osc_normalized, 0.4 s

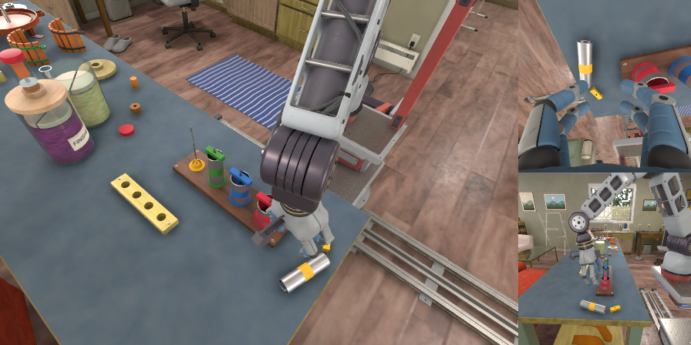R 764 180 133, -23 4 -97, -18 -98 1, 46, tips 19 -31 147, 18 31 147, -18 31 147, -18 -31 147. Camera 1034 262 623, -52 -37 -77, -64 77 6

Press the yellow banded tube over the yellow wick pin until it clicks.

[0.042, 0.252, -0.357, 0.006, 0.042, -0.173, 0.27, 0.000, 0.000, 0.000, 0.000, 0.000, 0.000, 0.000, 0.000, 0.000, 0.000, 0.000, 0.000]
